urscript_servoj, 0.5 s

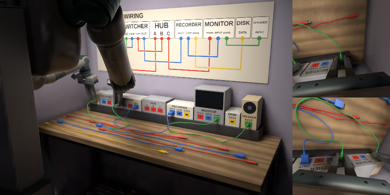R joints 44 -15 -33 53 17 -73 44, 735 150 85, 30 28 -91, 10 94 32, 20. L joints 39 21 -19 69 27 -87 3, 754 342 85, 26 -2 -96, 10 99 0, 20. Torso joints 923. Base. Camera -598 -724 515, 86 44 -24, 45 -89 -3
servoj([0.7695, -0.2541, -0.5836, 0.9289, 0.2932, -1.2811, 0.7649]) # right
rq_move(215) # right
servoj([0.6806, 0.3658, -0.3261, 1.2054, 0.4767, -1.5160, 0.0489]) # left
rq_move(215) # left
set_torso([0.923])
set_base([0.000, 0.000, 0.0000])

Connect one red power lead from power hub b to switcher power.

servoj([0.7365, -0.2279, -0.5879, 1.0611, 0.2678, -1.3722, 0.8106]) # right
servoj([0.6662, 0.3818, -0.3075, 1.2802, 0.4844, -1.5700, 0.0879]) # left
set_base([0.000, 0.000, 0.0003])
